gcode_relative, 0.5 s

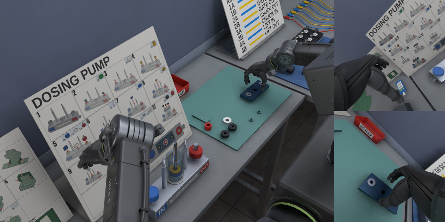R 492 -495 55, 0 0 -100, 100 -6 0, 52, tips 13 7 105, 20 72 105, 5 72 106, -9 34 55, -18 33 50. L 438 277 302, 0 0 -100, -100 0 0, 81, tips 13 10 103, 18 -89 104, 3 -90 105, -11 -90 102, -24 -88 86. Base. Camera -7 587 934, 50 -56 -66, -76 -65 -2

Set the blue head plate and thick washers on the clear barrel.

T1 G91 G1 X0.3 Y0.2 Z0.0 A0.0 B0.0 C0.0 S80.6
T1 M100 (thumb) 0.1 -16.6 -1.3
T1 M100 (index) -1.9 17.7 -1.2
T1 M100 (middle) -1.9 16.8 -0.4
T1 M100 (ring) -1.9 41.8 48.1
T1 M100 (little) -4.2 33.3 40.2
